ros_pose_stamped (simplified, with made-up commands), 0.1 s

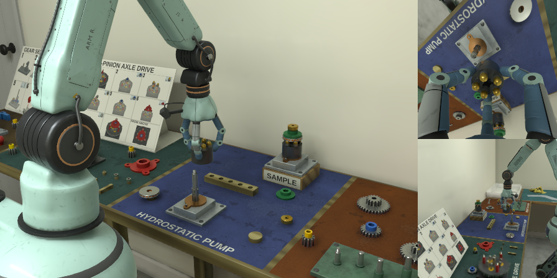R 377 -28 166, 2 -1 -100, 90 44 2, 51, tips 0 -33 146, 29 17 146, -30 18 146. Base. Camera -508 -736 657, 73 57 -38, 60 -80 -3
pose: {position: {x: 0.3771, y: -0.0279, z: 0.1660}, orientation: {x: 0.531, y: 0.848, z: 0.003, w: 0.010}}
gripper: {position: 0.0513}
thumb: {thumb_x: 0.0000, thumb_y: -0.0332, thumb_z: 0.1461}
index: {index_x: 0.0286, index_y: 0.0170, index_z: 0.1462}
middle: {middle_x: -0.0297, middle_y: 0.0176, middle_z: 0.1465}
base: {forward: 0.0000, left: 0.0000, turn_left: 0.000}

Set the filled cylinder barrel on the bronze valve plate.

pose: {position: {x: 0.3433, y: -0.0327, z: 0.1728}, orientation: {x: 0.530, y: 0.848, z: 0.000, w: 0.007}}
gripper: {position: 0.0363}
thumb: {thumb_x: 0.0000, thumb_y: -0.0160, thumb_z: 0.1398}
index: {index_x: 0.0082, index_y: 0.0046, index_z: 0.1371}
middle: {middle_x: -0.0076, middle_y: 0.0038, middle_z: 0.1368}
base: {forward: -0.0001, left: -0.0001, turn_left: 0.000}
